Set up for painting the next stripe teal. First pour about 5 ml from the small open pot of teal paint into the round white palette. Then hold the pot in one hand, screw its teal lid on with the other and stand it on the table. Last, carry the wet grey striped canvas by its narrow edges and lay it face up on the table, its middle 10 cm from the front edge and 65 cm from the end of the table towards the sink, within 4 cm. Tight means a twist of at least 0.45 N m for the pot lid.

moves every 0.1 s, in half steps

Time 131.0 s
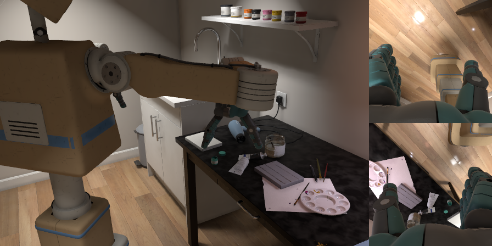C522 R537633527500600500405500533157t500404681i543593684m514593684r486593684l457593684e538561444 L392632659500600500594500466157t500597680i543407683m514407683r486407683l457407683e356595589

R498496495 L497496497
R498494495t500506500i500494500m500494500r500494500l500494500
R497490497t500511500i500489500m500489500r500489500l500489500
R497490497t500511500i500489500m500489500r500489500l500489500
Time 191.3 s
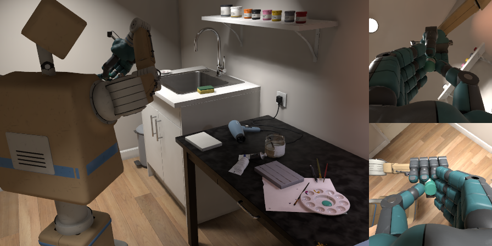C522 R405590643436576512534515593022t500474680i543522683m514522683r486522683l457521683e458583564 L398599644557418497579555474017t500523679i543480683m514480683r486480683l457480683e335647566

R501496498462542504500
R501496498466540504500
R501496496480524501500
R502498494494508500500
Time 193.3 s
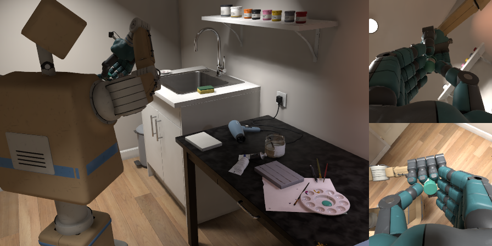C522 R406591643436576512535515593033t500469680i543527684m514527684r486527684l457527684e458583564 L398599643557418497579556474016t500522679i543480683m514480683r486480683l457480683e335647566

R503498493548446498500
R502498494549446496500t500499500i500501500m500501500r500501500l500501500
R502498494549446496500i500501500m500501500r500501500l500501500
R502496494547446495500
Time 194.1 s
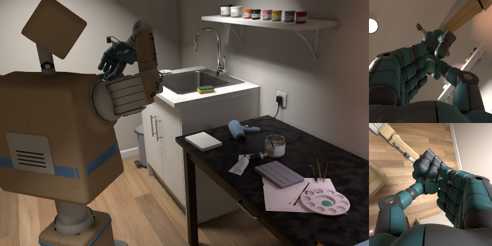C522 R406591643432573512475462589035t500468680i543529684m514529684r486529684l457529684e460586564 L398599644557418497579556474016t500522679i543480683m514480683r486480683l457480683e335647566

hold
hold
hold
R503496493
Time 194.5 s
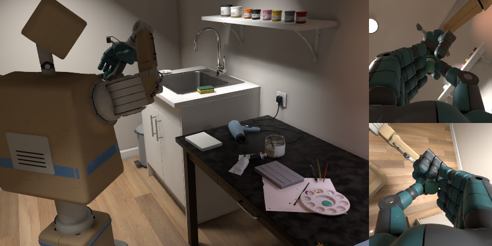C522 R406591643432573512475463589035t500468680i543529684m514529684r486529684l457529684e460586564 L398599644557418497579556474016t500522679i543480683m514480683r486480683l457480683e335647566

R506496491
hold
hold
hold
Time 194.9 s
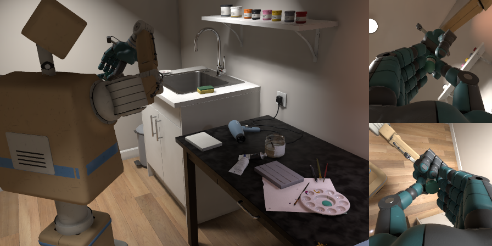C522 R407591642432573512476463589035t500468680i543529684m514529684r486529684l457529684e460586563 L398599644557418497579556474016t500522679i543480683m514480683r486480683l457480683e335647566

R500498496
R499496497t500503500i500497500r500497500l500497500
Rt500508500i500491500r500491500l500491500
Rt500502500i500499500m500499500r500499500l500499500
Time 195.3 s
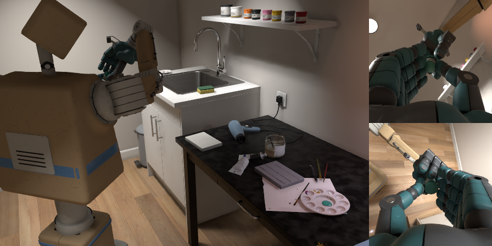C522 R406591643432573512476463590029t500472680i543526684m514526684r486526684l457526684e460586564 L398599644557418497579556474016t500522679i543480683m514480683r486480683l457480683e335647566

Rt500507498i500497499m500497499r500497499l500497499
Rt500515494i500494497m500494497r500494497l500494497
Rt500518493i500492497m500492497r500492497l500492497
Rt500511496i500495499m500495499r500495499l500495499
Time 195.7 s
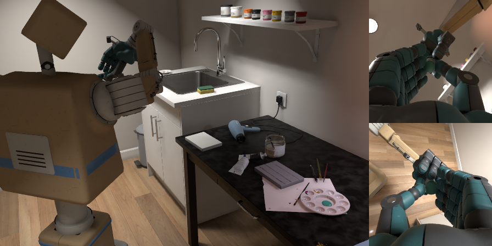C522 R406591643432573512476463589023t500476679i543524683m514524683r486524683l457524683e460586564 L398599644557418497579556474016t500523679i543480683m514480683r486480683l457481683e335647566

R502498494t500512497i500494499m500493499r500494499l500494499
R502498494497502501500t500514495i500492498m500492498r500492498l500492498
R502498494484518502500t500517493i500491497m500490497r500491497l500491497
R502498494469534503500t500520492i500490497m500490497r500490497l500490497
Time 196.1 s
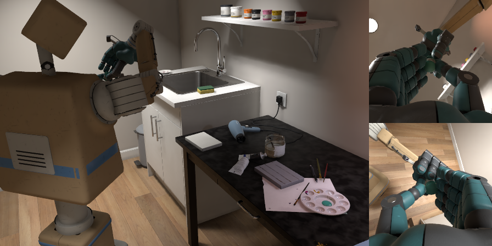C522 R406591643432573512485470594022t500476679i543524683m514524683r486524683l457524683e460586563 L398599644557418497579556474016t500523679i543481683m514481683r486481683l457481683e335647565

R500498494461542502500t500522491i500489497m500489497r500489497l500489497 Lt500480492i500509497m500509497r500508497l500509497
R500496494461544502500t500523490m500488496r500489496 Lt500477490i500510497m500510497r500510497l500510497
R500496496461544502500 Lt500474488i500511496m500511496r500511496l500511496
R501496496460542503500
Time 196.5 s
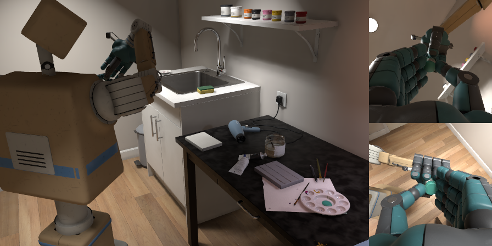C522 R406591643435575513518499598022t500476679i543523683m514523683r486523683l457523683e459585564 L398599644557418498579555474016t500522679i543481683m514481683r486481683l457481683e335647565

R502496494460542503500
R502496494462544504500 Lt500475489
R501496496462544504500
R501496496464540503500t500518493i500492497m500492497r500492497l500492497
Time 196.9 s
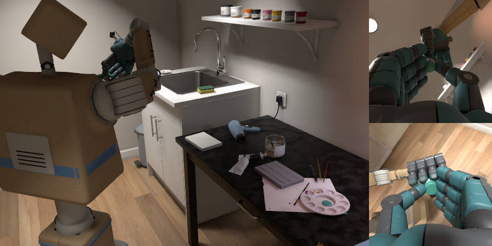C522 R405590643436576511548528583021t500476679i543523683m514523683r486523683l457523683e458583564 L398599644557418497579556474016t500522679i543481683m514481683r486481683l457481683e335647565

R501496496478524500500t500506498i500497499m500497499r500497499l500497499
R502498494494508500500t500499500i500501500m500501500r500501500l500501500 L500496496501500498500
Rt500499500i500501500m500501500r500501500l500501500
R504498495t500499500i500502500m500502500r500502500l500502500
